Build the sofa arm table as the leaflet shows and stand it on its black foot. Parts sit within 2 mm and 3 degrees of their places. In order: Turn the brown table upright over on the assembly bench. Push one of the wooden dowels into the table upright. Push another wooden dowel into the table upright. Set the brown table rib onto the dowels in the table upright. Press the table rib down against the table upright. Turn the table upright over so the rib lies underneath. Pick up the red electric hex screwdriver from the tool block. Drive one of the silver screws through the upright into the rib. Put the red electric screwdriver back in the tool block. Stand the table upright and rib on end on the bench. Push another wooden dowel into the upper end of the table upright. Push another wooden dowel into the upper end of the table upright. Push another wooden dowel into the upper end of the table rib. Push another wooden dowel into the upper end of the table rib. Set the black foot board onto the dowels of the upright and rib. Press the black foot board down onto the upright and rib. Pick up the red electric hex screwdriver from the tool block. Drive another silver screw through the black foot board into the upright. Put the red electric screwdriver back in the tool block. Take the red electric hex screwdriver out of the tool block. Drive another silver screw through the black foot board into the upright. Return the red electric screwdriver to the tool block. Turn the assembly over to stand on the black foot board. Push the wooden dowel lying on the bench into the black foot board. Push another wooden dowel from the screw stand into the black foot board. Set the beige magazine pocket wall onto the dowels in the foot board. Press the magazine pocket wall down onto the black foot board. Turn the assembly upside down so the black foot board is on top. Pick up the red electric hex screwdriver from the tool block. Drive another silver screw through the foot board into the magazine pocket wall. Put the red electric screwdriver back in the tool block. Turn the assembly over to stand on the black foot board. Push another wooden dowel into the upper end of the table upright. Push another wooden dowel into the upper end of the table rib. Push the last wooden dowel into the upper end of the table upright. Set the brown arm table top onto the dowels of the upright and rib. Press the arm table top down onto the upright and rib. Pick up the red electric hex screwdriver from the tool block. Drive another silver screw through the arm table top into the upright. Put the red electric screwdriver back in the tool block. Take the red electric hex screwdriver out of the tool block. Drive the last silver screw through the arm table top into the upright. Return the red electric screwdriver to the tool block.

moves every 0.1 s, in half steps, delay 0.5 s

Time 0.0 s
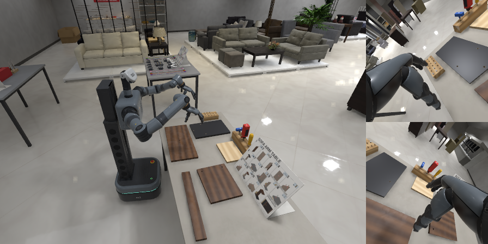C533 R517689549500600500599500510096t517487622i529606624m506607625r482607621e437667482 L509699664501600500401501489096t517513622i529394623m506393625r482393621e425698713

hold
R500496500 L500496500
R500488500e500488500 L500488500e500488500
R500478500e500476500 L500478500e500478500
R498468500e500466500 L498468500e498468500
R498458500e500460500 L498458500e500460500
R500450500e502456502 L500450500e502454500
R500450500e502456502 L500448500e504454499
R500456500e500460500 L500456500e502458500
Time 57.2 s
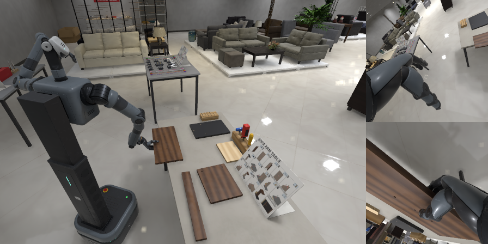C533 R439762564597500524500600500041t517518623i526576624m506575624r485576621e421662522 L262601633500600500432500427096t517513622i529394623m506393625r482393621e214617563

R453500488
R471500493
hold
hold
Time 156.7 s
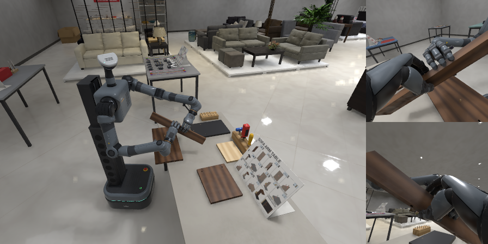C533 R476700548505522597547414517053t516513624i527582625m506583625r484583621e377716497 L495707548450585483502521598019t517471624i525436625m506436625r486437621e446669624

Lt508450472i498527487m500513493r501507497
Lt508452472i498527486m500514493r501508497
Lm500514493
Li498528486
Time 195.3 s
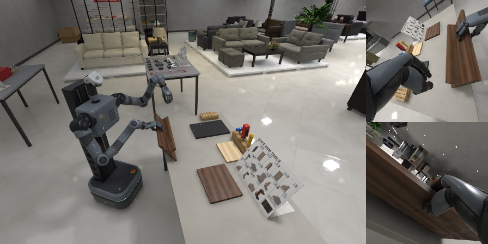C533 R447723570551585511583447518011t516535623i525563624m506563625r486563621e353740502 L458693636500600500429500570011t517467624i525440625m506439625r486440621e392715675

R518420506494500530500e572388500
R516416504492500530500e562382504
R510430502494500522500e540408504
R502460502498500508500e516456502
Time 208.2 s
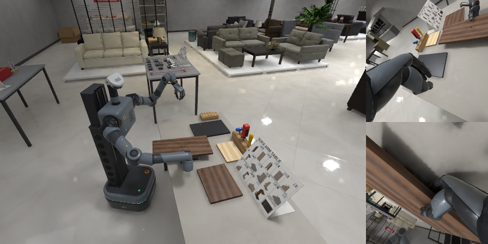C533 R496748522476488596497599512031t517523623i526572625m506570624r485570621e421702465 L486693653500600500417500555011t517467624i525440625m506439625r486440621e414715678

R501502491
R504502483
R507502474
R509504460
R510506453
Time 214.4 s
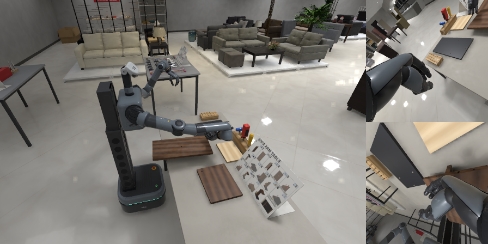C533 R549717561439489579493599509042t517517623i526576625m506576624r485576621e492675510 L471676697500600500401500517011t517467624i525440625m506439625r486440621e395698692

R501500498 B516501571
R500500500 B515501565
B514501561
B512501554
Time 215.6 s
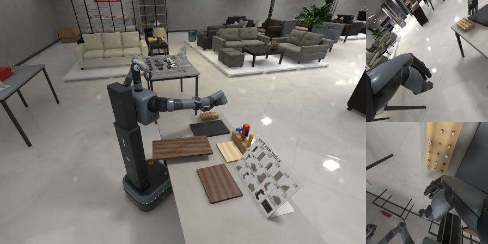C533 R541717666405489529489599503042t517517623i526576625m506576624r485576621e523675592 L399676734500600500409500458011t517467624i525440625m506439625r486440621e340698685

hold
hold
hold
B500500500 E498500
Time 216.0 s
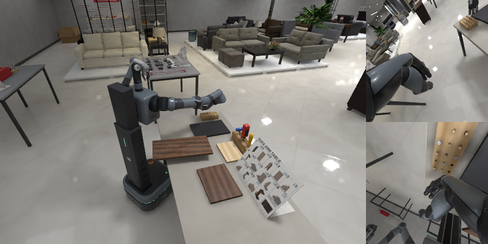C533 R539717670404489527489599503042t517517623i526576625m506576624r485576621e524675595 L396676734500600500410500456011t517467624i525440625m506439625r486440621e338698684

E482497
E454491
E420485
E392480
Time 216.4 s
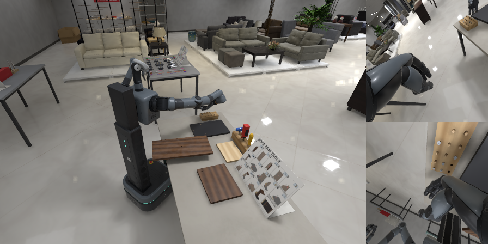C533 R539718670404489527489599503042t517517623i526576625m506576624r485576621e524675595 L396676734500600500410500456011t517467624i525440625m506439625r486440621e338698684

E374476
E371476
E383478
E409483
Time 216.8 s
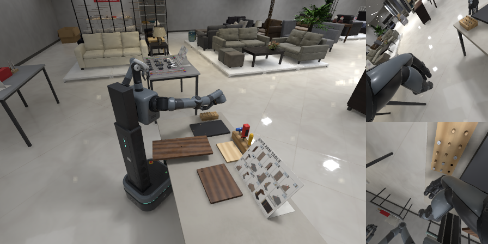C533 R539718670404489527489599503042t517517623i526576625m506576624r485576621e524675595 L396676734500600500410500455011t517467624i525440625m506439625r486440621e338698684

E445489
hold
hold
hold
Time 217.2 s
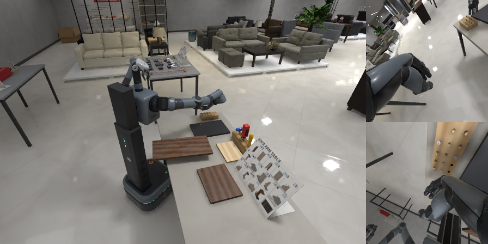C533 R539717670404489527489599503042t517517623i526576625m506576624r485576621e524675595 L396676734500600500410500456011t517467624i525440625m506439625r486440621e338698684

hold
hold
hold
R524490470503504485500t500497500i500504500m500503500r500503500
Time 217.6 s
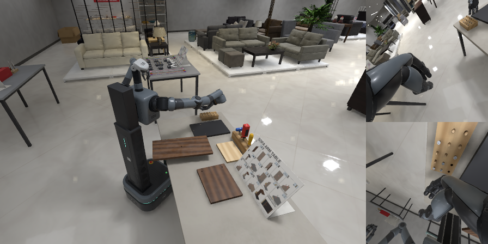C533 R539717670404489527489599503042t517517623i526576625m506576624r485576621e524675595 L396676734500600500410500456011t517467624i525440625m506439625r486440621e338698684

R545482441504506472500t500491500i501509500m500509500r499509500
R553478423505508466500t500489500i501511500m500511500r499511500
R554478425505508464500
R554478427505506464500
R552478428503504467500
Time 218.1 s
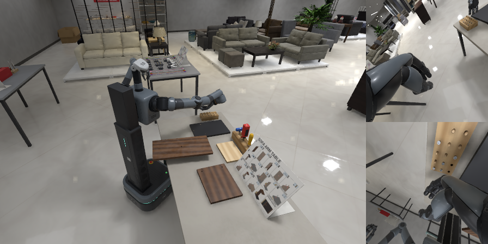C533 R541717669404493528493600504043t517517623i526576625m506577624r485577621e526675590 L396676734500600500410500455011t517467624i525440625m506439625r486440621e338698684

R552480428503504467500
R554480425503504465500e497456427
R554480425501502465500
R554478425500500463500
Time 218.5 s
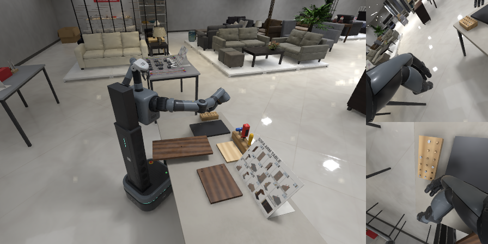C533 R553713652407517533520598507064t517507623i527587625m506587624r484587621e532669566 L396676734500600500410500456011t517467624i525440625m506439625r486440621e338698684

R552480428499500465500
R552478428497500466500
R552480426496498464500
R552480426496496464500
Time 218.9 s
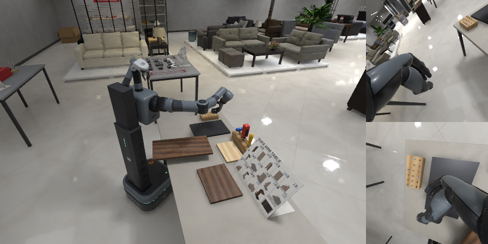C533 R563710638414537536542590508064t517506623i527587625m506587624r484588621e532662554 L396676734500600500410500456011t517467624i525440625m506439625r486440621e338698684

R550480428495496464500
R550480428493496467500
R550480428493494467500
R550482428493492467500
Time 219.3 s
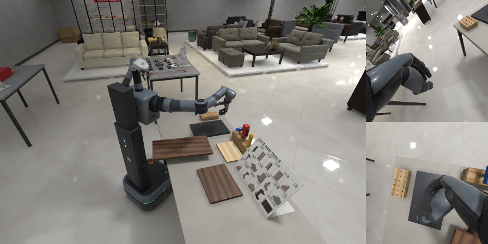C533 R576707622427558535564576508064t517506623i527587625m506587624r484588621e529655541 L396676734500600500410500456011t517467624i525440625m506439625r486440621e338698684

R552482426491492467500
R552482426489492466500
R552482428489490468500
R550482428487490468500
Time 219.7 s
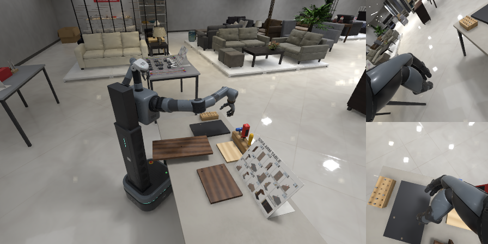C533 R588703606444577530582557508064t517506623i527587625m506587624r484588621e524648532 L396676734500600500410500456011t517467624i525440625m506439625r486440621e338698684

R550482428485490468500
R550484428486488470500
R550484428486488470500
R549486430484488471500
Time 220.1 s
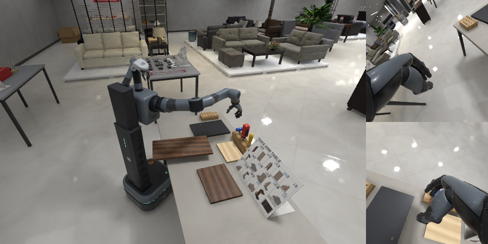C533 R602699587466592520594532512064t517506623i527587625m506587624r484588621e519642525 L396676734500600500410500456011t517467624i525440625m506439625r486440621e338698684

R539500445487490476500
R528516459490494484500
R516516478494496491500
hold
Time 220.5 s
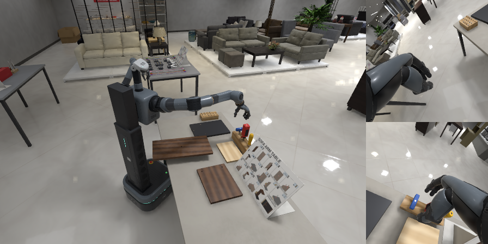C533 R612696573484598509597514518064t517506623i527587625m506587624r484588621e516639522 L396676734500600500410500456011t517467624i525440625m506439625r486440621e338698684

hold
hold
hold
hold
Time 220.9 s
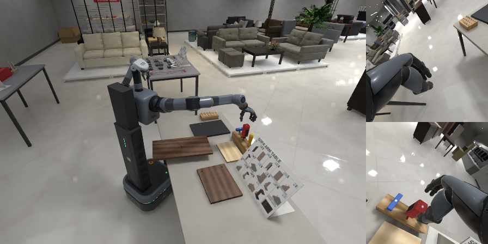C533 R620697562499600500597501523064t517506623i527587625m506587624r484588621e515638521 L396676734500600500410500456011t517467624i525440625m506439625r486440621e338698684

hold
R500500502
R500500502
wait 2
R499512496
R499524494
